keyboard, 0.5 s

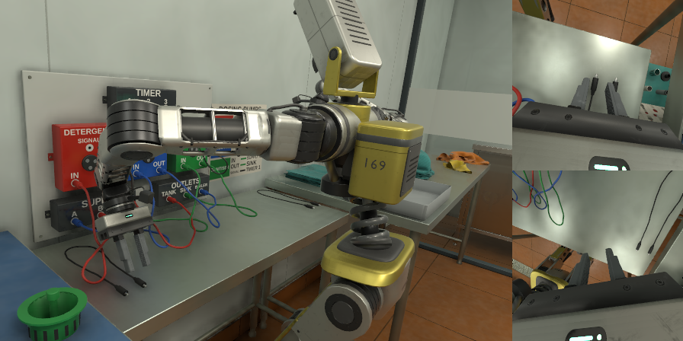R 187 182 1255, -30 93 -21, 16 26 95, 30. L -233 409 715, 39 87 -31, -62 0 -78, 30. Base. Camera 460, 2 24 97, 100 -8 0

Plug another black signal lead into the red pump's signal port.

L> a2 f34 w3 e1
